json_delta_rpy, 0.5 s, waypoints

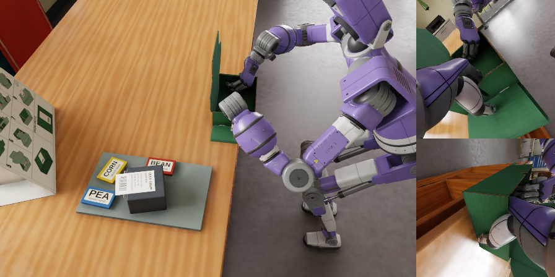R 524 -112 771, 73 -9 -68, -11 96 -25, 3, tips 17 36 124, 21 55 125, 5 52 124, -12 48 120. L 497 103 775, 5 -7 -100, -2 100 -7, 31, tips 16 -20 125, 21 -67 125, 4 -67 125, -12 -67 121. Base. Camera 467 1089 1737, 8 -68 -73, -99 -14 2

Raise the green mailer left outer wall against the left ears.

{"right": {"position": {"x": 0.0, "y": -1.4, "z": -4.4}, "rotation": {"roll": -0.1, "pitch": -0.4, "yaw": 0.1}, "grip": 0.00, "thumb": {"thumb_x": -0.5, "thumb_y": 36.1, "thumb_z": -18.0}, "index": {"index_x": -1.8, "index_y": -22.0, "index_z": -10.9}, "middle": {"middle_x": -0.3, "middle_y": -9.3, "middle_z": -5.1}, "ring": {"ring_x": 0.8, "ring_y": -4.7, "ring_z": -2.6}}, "left": {"position": {"x": 12.5, "y": 1.3, "z": 5.4}, "rotation": {"roll": 4.1, "pitch": -15.4, "yaw": -0.4}, "grip": 0.25, "thumb": {"thumb_x": -1.0, "thumb_y": -6.3, "thumb_z": -0.7}, "index": {"index_x": 0.7, "index_y": 0.1, "index_z": 0.4}, "middle": {"middle_x": 0.0, "middle_y": -0.1, "middle_z": 0.0}, "ring": {"ring_x": 0.0, "ring_y": -0.1, "ring_z": 0.0}}}
